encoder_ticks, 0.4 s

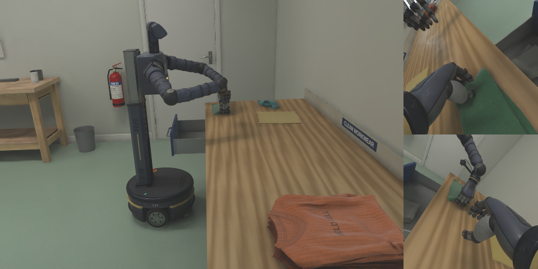R joints 49 60 -48 95 118 -67 -62, 505 -219 937, 4 30 -95, 14 94 30, 44, tips 15 18 125, 21 76 125, 4 76 126, -12 77 122, -28 79 109. L joints 74 28 -93 89 94 -50 -34, 503 7 816, 0 6 -100, -3 100 6, 10, tips 16 -39 121, 21 -63 124, 4 -64 124, -12 -63 122, -27 -64 109. Torso joints 665. Base. Camera 480 -2319 1490, -5 94 -34, 100 4 -4
2610,2727,1503,3133,3388,1290,1348,44,15,18,125,21,76,125,4,76,126,-12,77,122,-28,79,109,2889,2363,986,3056,3119,1482,1663,10,16,-39,121,21,-63,124,4,-64,124,-12,-63,122,-27,-64,109,665,0,0,2048

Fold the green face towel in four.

2611,2726,1503,3132,3388,1290,1349,44,15,17,125,21,76,125,4,76,126,-12,76,122,-28,79,109,2887,2371,986,3059,3121,1481,1657,0,17,-46,119,20,-55,122,4,-59,124,-13,-60,122,-27,-61,109,665,0,0,2048
